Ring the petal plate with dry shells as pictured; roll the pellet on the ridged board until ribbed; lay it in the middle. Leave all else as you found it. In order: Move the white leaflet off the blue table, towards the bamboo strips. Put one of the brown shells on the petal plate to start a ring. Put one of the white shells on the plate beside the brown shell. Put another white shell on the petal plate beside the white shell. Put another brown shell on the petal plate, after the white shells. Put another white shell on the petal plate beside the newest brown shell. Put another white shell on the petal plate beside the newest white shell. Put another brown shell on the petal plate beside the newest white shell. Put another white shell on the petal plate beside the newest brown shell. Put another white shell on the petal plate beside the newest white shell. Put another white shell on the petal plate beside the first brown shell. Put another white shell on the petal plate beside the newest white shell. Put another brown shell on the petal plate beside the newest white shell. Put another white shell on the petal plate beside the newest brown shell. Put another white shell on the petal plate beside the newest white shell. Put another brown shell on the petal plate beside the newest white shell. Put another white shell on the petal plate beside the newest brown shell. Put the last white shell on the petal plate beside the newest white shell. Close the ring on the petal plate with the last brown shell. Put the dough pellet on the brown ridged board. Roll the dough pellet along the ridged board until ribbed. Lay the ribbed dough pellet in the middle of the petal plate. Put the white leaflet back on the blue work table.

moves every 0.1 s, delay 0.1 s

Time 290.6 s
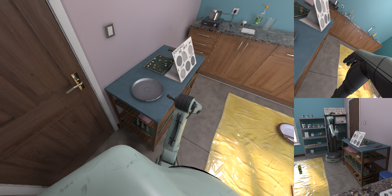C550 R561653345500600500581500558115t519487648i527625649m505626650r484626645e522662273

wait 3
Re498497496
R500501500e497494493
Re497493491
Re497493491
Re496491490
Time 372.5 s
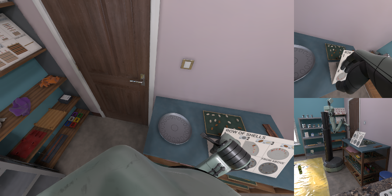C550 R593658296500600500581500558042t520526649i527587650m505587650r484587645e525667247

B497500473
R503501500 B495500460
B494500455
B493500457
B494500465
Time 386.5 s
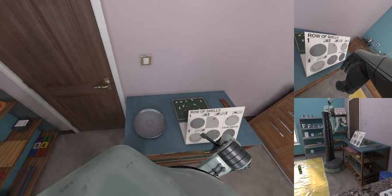C550 R593658296500600500581500558042t520526649i527587650m505587650r484587645e525667248

B510500518
B504500510
B500500513
B499500526
R496498499 B500500540
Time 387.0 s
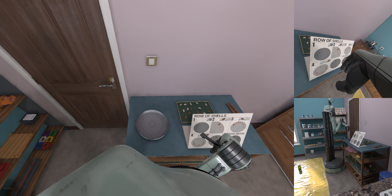C550 R592658296500600500581500558042t520526649i527587650m505587650r484587645e524667248

B500500548
B500500550
R501501501 B500500548
B500500540
B500500528
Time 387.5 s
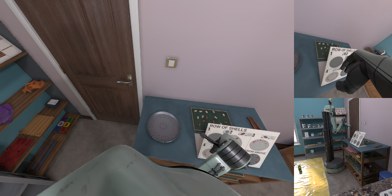C550 R592658296500600500581500558042t520526649i527587650m505587650r484587645e523667247

B500500513
R503500499 B496500497
R502500499 B489500483
B485500477
B488500481
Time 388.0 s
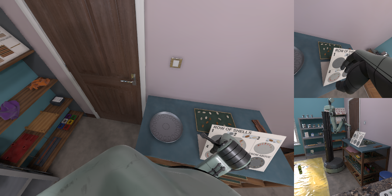C550 R592659296500600500581500558042t520526649i527587650m505587650r484587645e523667247

B495500488
B499500485
B498500473
R502501500 B496500461
B496500456
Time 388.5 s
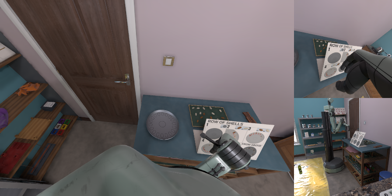C550 R592659296500600500581500558042t520526649i527587650m505587650r484587645e523667247

R498498496 B496500458
B497500468
B498500484
R500501504
hold
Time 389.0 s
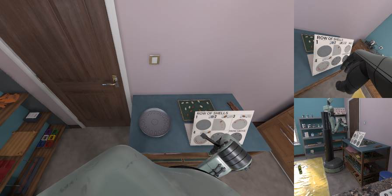C550 R592658296500600500581500558042t520526649i527587650m505587650r484587645e523667246

R499499499
hold
hold
hold
hold
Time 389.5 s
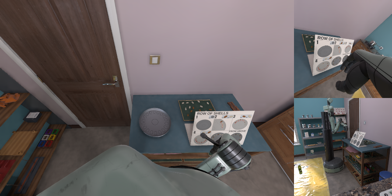C550 R592658296500600500581500558042t520526649i527587650m505587650r484587645e523667247

hold
hold
B503500494
B508500483
B512500473
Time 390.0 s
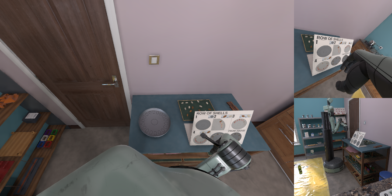C550 R592658296500600500581500558042t520526649i527587650m505587650r484587645e524667247

B512500473
B508500484
B505500501
B508500515
B512500522
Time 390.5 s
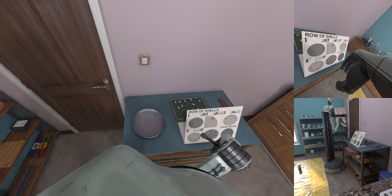C550 R592658296500600500581500558042t520526649i527587650m505587650r484587645e524667248

B510500519
B505500512
B501500513
B499500525
R497498499 B499500539
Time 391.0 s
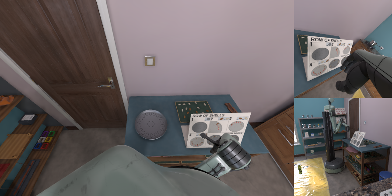C550 R592658296500600500581500558042t520526649i527587650m505587650r484587645e525667247

B500500547
B500500549
R501501501 B500500545
B500500536
B500500523
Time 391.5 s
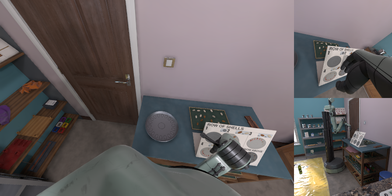C550 R592658296500600500581500558042t520526649i527587650m505587650r484587645e524667247

B499500510
R502501499 B495500509
B490500514
R499499499 B490500513
B494500503
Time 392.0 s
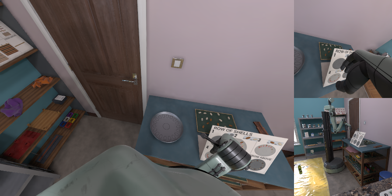C550 R592658296500600500581500558042t520526649i527587650m505587650r484587645e524667247

B497500488
B497500472
R503501500 B495500459
B494500454
B494500456
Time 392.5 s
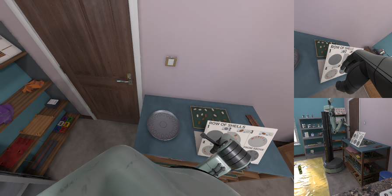C550 R592658296500600500581500558042t520526649i527587650m505587650r484587645e523667247

B495500466
B497500480
B499500490
B501500485
R499500500 B502500474
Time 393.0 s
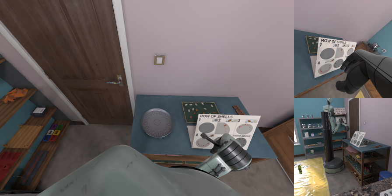C550 R592658296500600500581500558042t520526649i527587650m505587650r484587645e524667246

R500500499 B501500470
B501500477
hold
R499500501
hold
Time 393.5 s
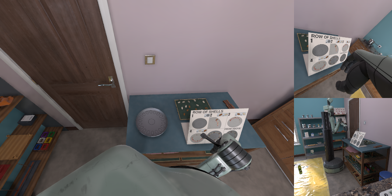C550 R592658296500600500581500558042t520526649i527587650m505587650r484587645e523667247

hold
hold
hold
hold
hold
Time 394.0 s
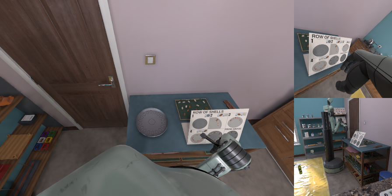C550 R592658296500600500581500558042t520526649i527587650m505587650r484587645e523667247

B501500498
B507500491
B513500482
B514500480
B509500489
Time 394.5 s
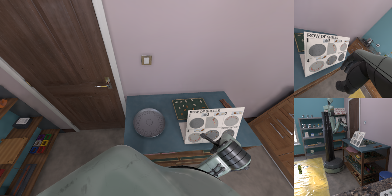C550 R592659296500600500581500558042t520526649i527587650m505587650r484587645e522667246

B506500504
B509500518
B512500523
B509500517
B503500511
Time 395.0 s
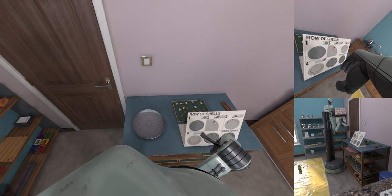C550 R592658296500600500581500558042t520526649i527587650m505587650r484587645e523667246

B500500515
B500500528
B500500541
R500501503 B500500549
B500500550
